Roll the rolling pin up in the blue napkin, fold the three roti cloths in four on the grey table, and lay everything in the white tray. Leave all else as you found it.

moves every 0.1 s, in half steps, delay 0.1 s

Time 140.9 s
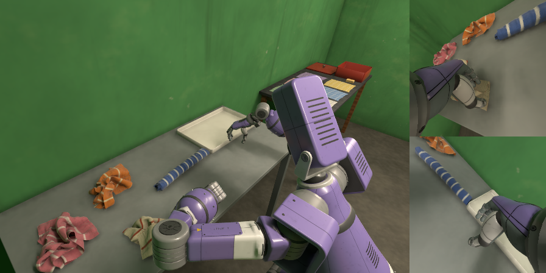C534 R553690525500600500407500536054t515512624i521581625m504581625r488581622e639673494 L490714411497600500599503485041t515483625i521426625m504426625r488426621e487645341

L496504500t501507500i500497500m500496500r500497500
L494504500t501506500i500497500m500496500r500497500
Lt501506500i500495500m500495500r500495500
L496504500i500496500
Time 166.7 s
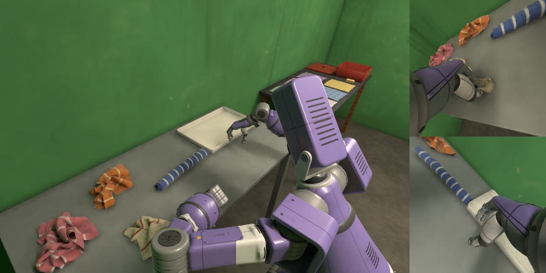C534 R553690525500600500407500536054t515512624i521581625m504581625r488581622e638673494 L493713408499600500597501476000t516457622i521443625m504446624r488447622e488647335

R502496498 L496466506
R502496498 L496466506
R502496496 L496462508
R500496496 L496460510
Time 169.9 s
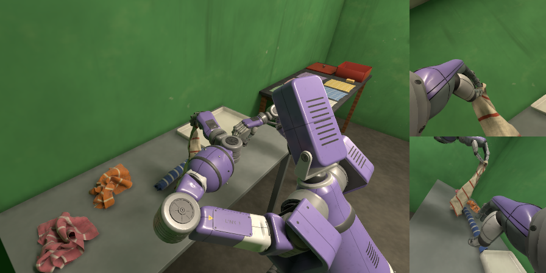C534 R555674503455587480421451464054t515512624i521581625m504581625r488581622e646681489 L501622452457556571530583452000t516457622i521443625m504446624r488447622e491621341

R498496492498492506500 L511468520512516506500
R498496496498496504500 L507480514508510504500
L504490508504506502500
L502496502
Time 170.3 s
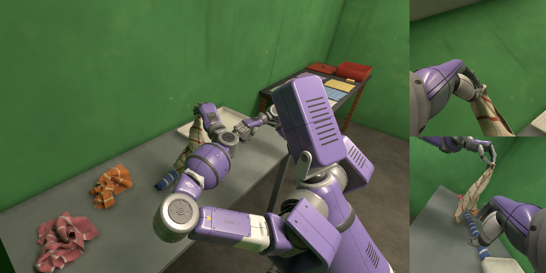C534 R554673501453585476425447461054t515512624i521581625m504581625r488581622e645682489 L504615457463548579521587456000t516457622i521443625m504446624r488447622e490622342

hold
hold
hold
hold
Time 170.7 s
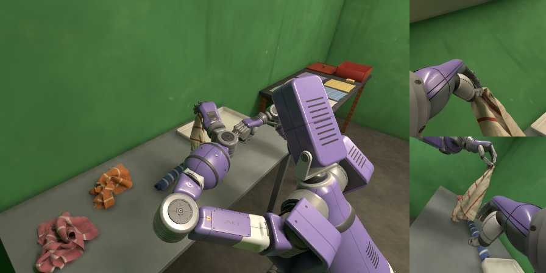C534 R554672501453585476425447461054t515512624i521581625m504581625r488581622e645682489 L504614458464548580520588456000t516457622i521443625m504446624r488447622e490622342

hold
hold
hold
hold
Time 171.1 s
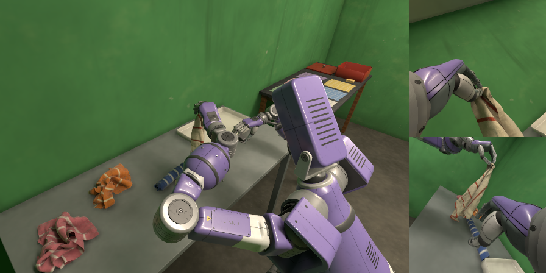C534 R554672501453585476425447461054t515512624i521581625m504581625r488581622e645682489 L504614458464548580520588456000t516457622i521443625m504446624r488447622e490622342

hold
hold
hold
hold
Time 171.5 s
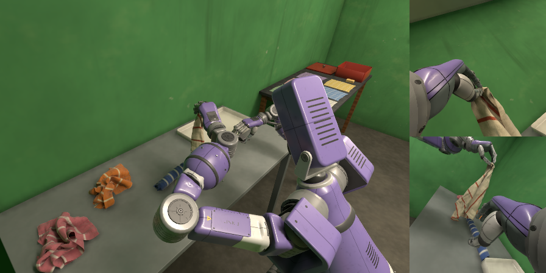C534 R554672501453585476425447461054t515512624i521581625m504581625r488581622e645682489 L504614458464548580520588456000t516457622i521443625m504446624r488447622e490622342

hold
hold
hold
hold
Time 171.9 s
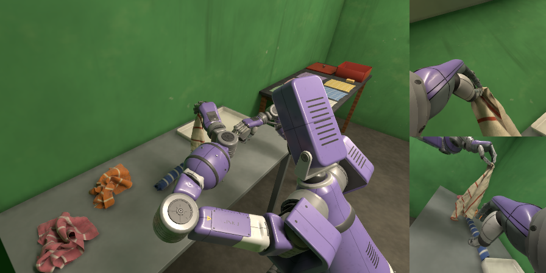C534 R554672501453585476425447461054t515512624i521581625m504581625r488581622e645682489 L504614458464548580520588456000t516457622i521443625m504446624r488447622e490622342

hold
hold
hold
hold
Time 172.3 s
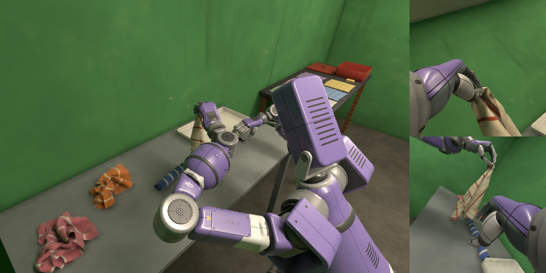C534 R554672501453585476425447461054t515512624i521581625m504581625r488581622e645682489 L504614458464548580520588456000t516457622i521443625m504446624r488447622e490622342

hold
hold
hold
hold
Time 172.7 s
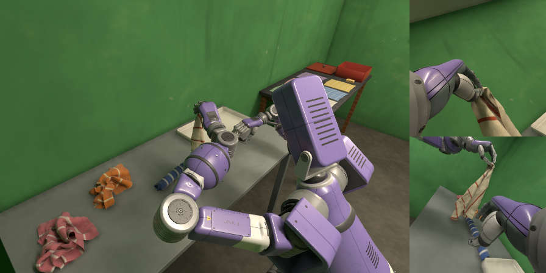C534 R554672501453585476425447461054t515512624i521581625m504581625r488581622e645682489 L504614458464548580520588456000t516457622i521443625m504446624r488447622e490622342

hold
hold
R500500498498502500500 L500500502502500498500
R500500498496504500500 L500498502504498496500
R498500498494508500500 L500498504504496490500e502494510
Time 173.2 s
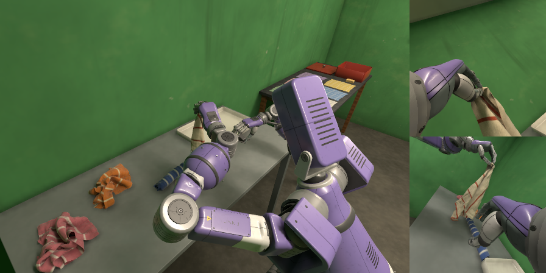C534 R554672501453585476424447462054t515512624i521581625m504581625r488581622e645682489 L504614458464548580520588457000t516457622i521443625m504446624r488447622e490623342

R496498498490514498500 L502496506505496486500
R496498496486518497500 L500496510507494482500
R496496494484520497500 L500496510509492480500
R496498494482524497500 L500496512509490478500
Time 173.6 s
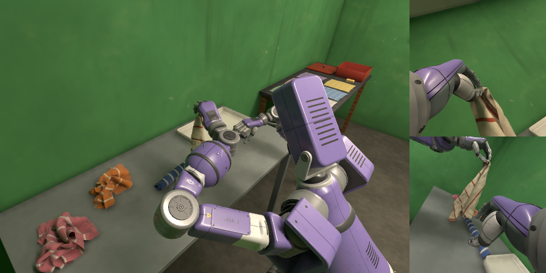C534 R553672500451584474421445472054t515512624i521581625m504581625r488581622e647682488 L504614459466548581529587461000t516457622i521443625m504446624r488447622e490622345

R494496494482526497500 L500494512511490476500
R494498492482526497500 L500494512511490474500
R494496492482526499500 L500494512511490474500e503494530
R496496494480526499500 L500494512511490474500
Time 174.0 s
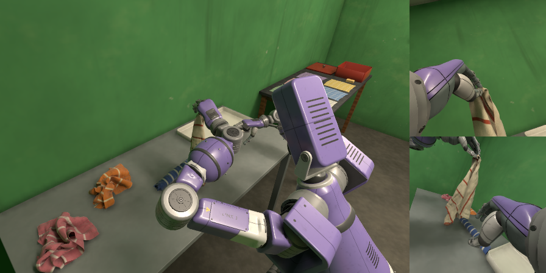C534 R552671499449581473417445493054t515512624i521581625m504581625r488581622e652683486 L504613461468547582546584470000t516457622i521443625m504446624r488447622e490622351

R496498494480526497500 L500494512511490474500
R494498494480526497500 L499496514511490474500
R494496492482526497500t500501500i500499500m500499500e526484497 L499494514511490474500
R494496492482524497500e524484497 L500496512509490476500
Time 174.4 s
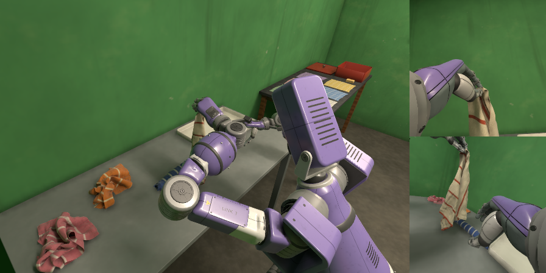C534 R551671497445578471417447517054t515512624i521581625m504581625r488581622e658682484 L504611464471546584562576480000t516456622i521443625m504446624r488447622e490622358

R494496492480524497500e520484499 L500494512511490476500
R494496494480526499500 L500494512511490474500
R494498494480526497500r500499500 L499496514511490474500
R494496492480526497500 L500492512511490474500e509494528
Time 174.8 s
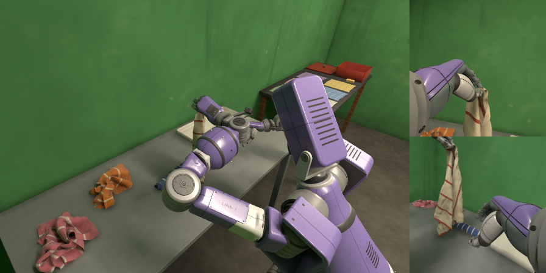C534 R550670496441576471420453538052t515513624i521580625m504580625r488581622e662679484 L504610467473544586576564490000t516456622i521443625m504446624r488447622e491622364

R494498492480526497500 L500494512509490474500
R494498492480526497500 L500492512511490476500
R494498492480526497500 L500496512511490476500
R494496492482526497500 L500496512511490474500
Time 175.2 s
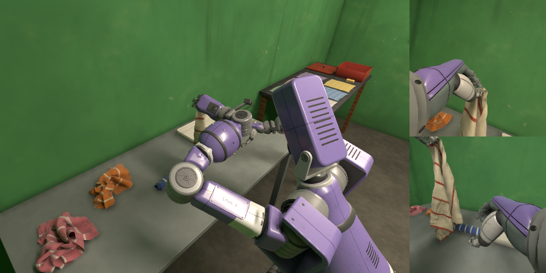C534 R549669494438573472428461558052t515513624i521580625m504580625r488581622e663678484 L504609469475542587587550500000t515456622i521443625m504446624r488447622e493621370

R494496492482526497500 L500494512511490474500
R494496492480526497500 L499496514511490474500
R494496492480526497500t500501500i500499500m500499500 L499496514511490474500e513498529
R494496494480526497500 L500494512511490474500e513494525
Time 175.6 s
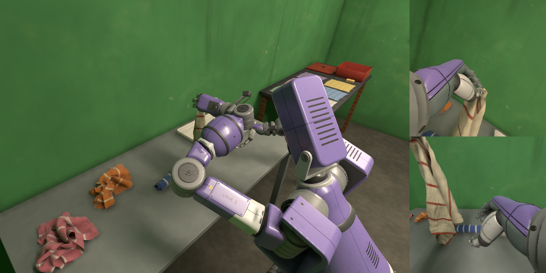C534 R547668493434571474440471575052t515513624i521580625m504580625r488580622e659680484 L504608472476540589594534510000t515456622i521443625m504446624r488447622e495622376

R494496494480526497500 L500492512509490474500
R494496492480526497500 L500494512509490474500
R494496492482526497500 L500496512511490474500
R494496492482526497500 L502496512511490476500
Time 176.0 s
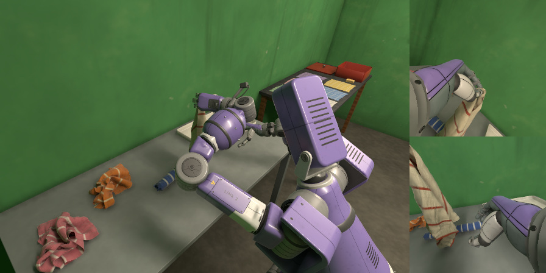C534 R546667491431569477455484588050t515514624i521579625m504580625r488580622e653683486 L503607475477538590597515519000t515456622i521443625m504446624r488447622e497622382

R494498492482522497500 L500494512511492478500
R496498494486518497500 L500496510509492482500
R496498494490514498500 L500498508507494484500
R498498496492512500500 L502498504504496488500
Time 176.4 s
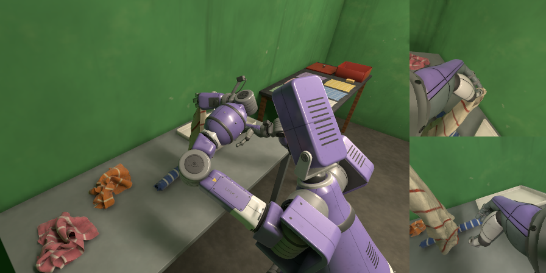C534 R545667490429567480468495595050t515514624i521579625m504580625r488580622e645684487 L503606477477535591597499524000t515456622i521443625m504446624r488447622e500623387

R498500498494508500500 L500498502502498492500
hold
hold
R500500500
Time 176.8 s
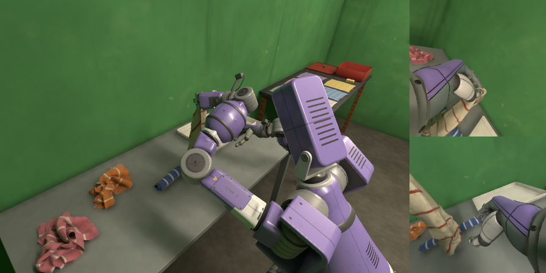C534 R545666489428567482475500597050t515514624i521579625m504580625r488580622e642684488 L503605478477534591596491527000t515456622i521443625m504446624r488447622e501623388

hold
hold
hold
hold
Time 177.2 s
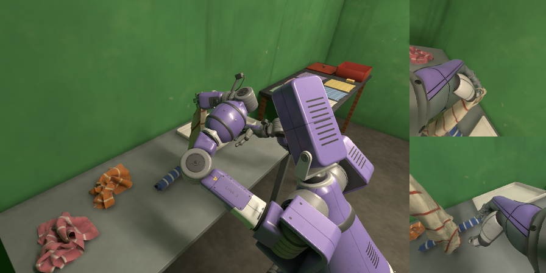C534 R545666489428567482475500597050t515514624i521579625m504580625r488580622e642684488 L504605478477534591596492527000t515456622i521443625m504446624r488447622e501623388

hold
hold
hold
hold
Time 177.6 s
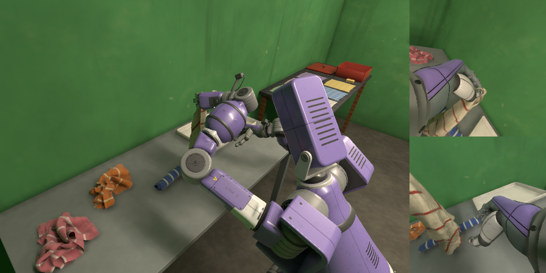C534 R545666489428567482475500597050t515514624i521579625m504580625r488580622e642684488 L504605478477534591596492527000t515456622i521443625m504446624r488447622e500623388

hold
hold
hold
hold
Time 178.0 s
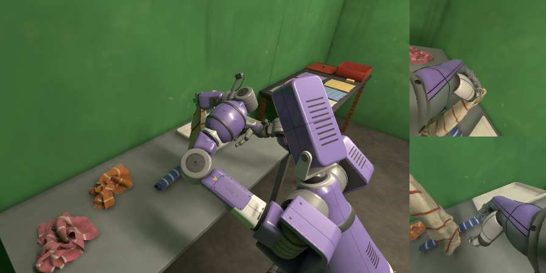C534 R545666489428567482475500597050t515514624i521579625m504580625r488580622e642684488 L504605478477534591596492527000t515456622i521443625m504446624r488447622e500623388

hold
L500500500500500502500
L500500500500502504500
R500500500500498500500 L500500500498504508500
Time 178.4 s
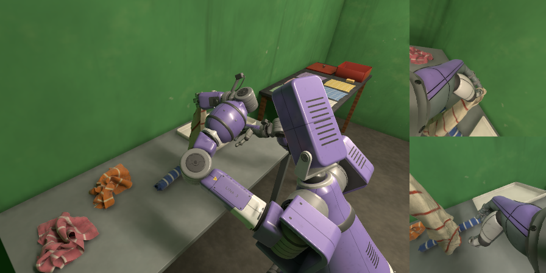C534 R545666489428567482475500597050t515514624i521579625m504580625r488580622e642684488 L504605478477534591596493527000t515456622i521443625m504446624r488447622e500623388

R500500502 L500500500498504512500
R498500504500498500500 L500500498497506516500e493494484
R498500504500498500500 L500500498497510518500
R498498504500496500500 L498500498495512522500
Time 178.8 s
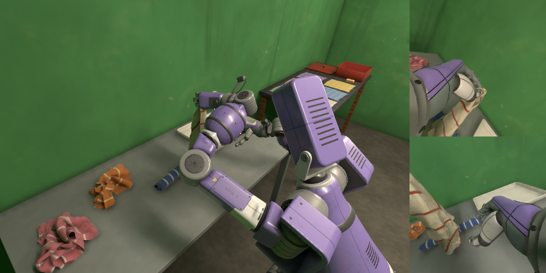C534 R544667490428567481474500597050t515514624i521579625m504580625r488580622e642684488 L504605477478533592597502523000t515456622i521443625m504446624r488447622e500623386

R498498506500496500500 L500500498493512524500
R498500506500496500500 L500500498493512528500
R498500506500496500500 L500498498495514528500
R498498504500496500500 L498500498495514528500
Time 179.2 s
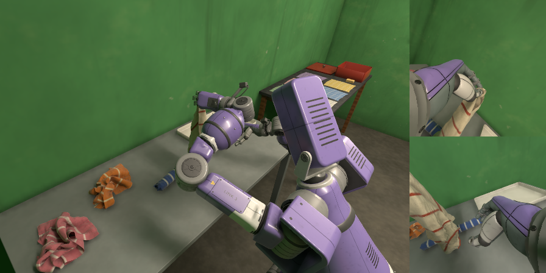C534 R544666491429567479471500596050t515514624i521579625m504580625r488580622e642684488 L504605477480534592597520514000t515456622i521443625m504446624r488447622e497623382

R496498506500496500500 L500500498495514530500
R496498506500496500500 L500500498495514530500e487496467
R496500506500496500500 L500500498495514530500
R496500504500496500500 L500500496493514528500
